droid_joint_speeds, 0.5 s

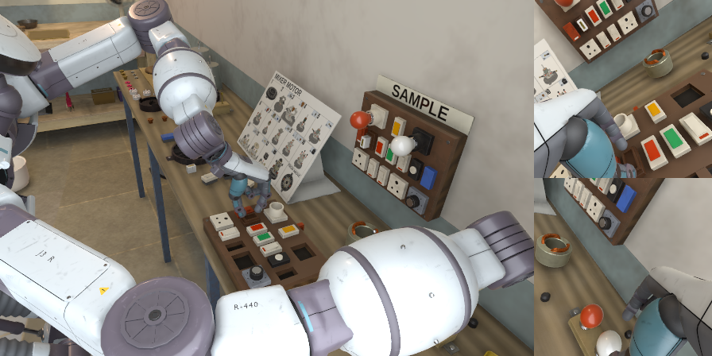R joints 127 63 -85 58 110 -66 -39, 869 -623 114, 1 1 -100, 87 50 1, 32, tips 21 21 153, 21 94 155, 9 54 93. L joints 147 9 -107 112 68 -79 109, 648 -186 85, 1 0 -100, -100 -3 -1, 11, tips 21 -35 153, 23 -79 155, 9 -54 93. Torso joints 293. Camera 314 -902 686, 39 74 -54, 90 -44 4

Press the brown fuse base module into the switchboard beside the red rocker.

[0.00, 0.00, 0.00, -0.01, 0.00, 0.00, 0.00, 0.73, 0.000, 0.000, 0.000, 0.000, 0.000, 0.000, 0.000, 0.000, 0.000, -0.05, -0.01, -0.03, 0.00, -0.05, 0.01, 0.03, 1.00, 0.001, -0.006, -0.001, 0.001, 0.007, -0.001, 0.000, 0.000, -0.002, 0.000]
